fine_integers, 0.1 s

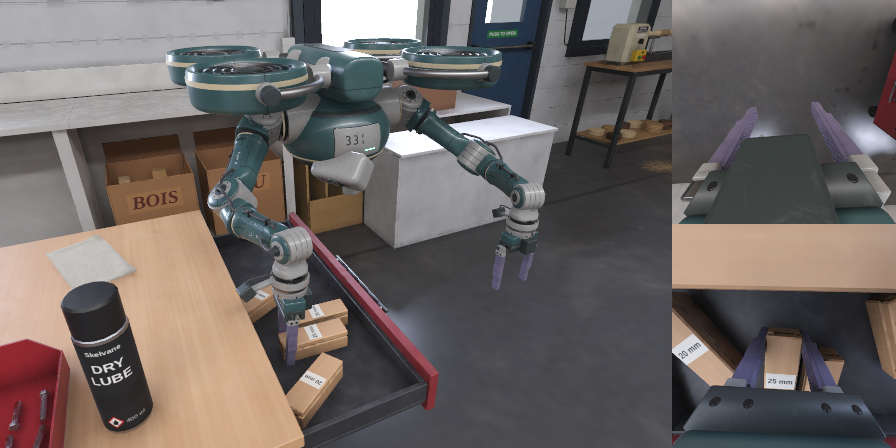R 408 -301 805, 0 -11 -99, -100 7 0, 45. L 397 295 778, 0 0 -100, 0 -100 0, 80. Camera 1027 -482 1412, -80 38 -46, 43 90 -1
40846,-30125,80501,20848,-22474,1149,4461,39710,29536,77788,-31415,1,-1,8000

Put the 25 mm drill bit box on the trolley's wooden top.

40906,-30437,81800,21047,-22296,1159,3473,39687,29528,77802,-31416,1,-1,8000
